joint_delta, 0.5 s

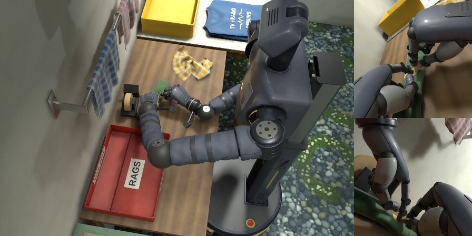R joints -15 13 -38 106 87 68 -85, 438 -182 819, 72 -38 -58, 51 -27 82, 0, tips 14 41 125, 17 52 126, 7 45 62, -10 43 56, -22 42 51. L joints 75 11 -114 79 -77 17 150, 476 -124 791, 2 -17 -99, -11 98 -17, 0, tips 32 -78 94, 28 -111 120, 5 -40 64, -10 -38 59, -22 -37 55. Torso joints 706. Base. Camera 316 765 2099, 3 -54 -84, -99 -10 3

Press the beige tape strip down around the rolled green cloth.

R494499495492490506512500t503519492i503482491m500500501r500500500l501499501 L500497498496499503500500t500500500i500504502m500500500r500500500l500500500 B500500500
